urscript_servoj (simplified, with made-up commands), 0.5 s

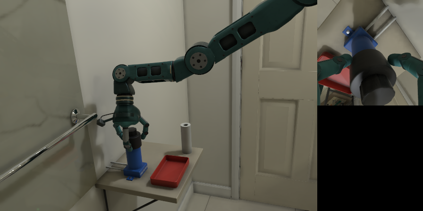R joints -8 51 35 25 -90 82, 619 86 138, 7 -25 -97, 26 -93 26, 66, tips 0 -41 152, 35 20 152, -36 21 152. Torso joints 844. Base. Camera 124 935 618, 38 -86 -34, -92 -38 -8
servoj([-0.1416, 0.8913, 0.6169, 0.4336, -1.5695, 1.4227])
rq_move(141)
set_thumb([0.000, -0.041, 0.152])
set_index([0.035, 0.020, 0.152])
set_middle([-0.036, 0.021, 0.152])
set_torso([0.844])
set_base([0.000, 0.000, 0.0000])

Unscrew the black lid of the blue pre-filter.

servoj([-0.1444, 0.9369, 0.5206, 0.2899, -1.7861, 0.7295])
rq_move(176)
set_thumb([0.000, -0.008, 0.139])
set_index([-0.005, -0.002, 0.130])
set_middle([0.004, -0.002, 0.130])
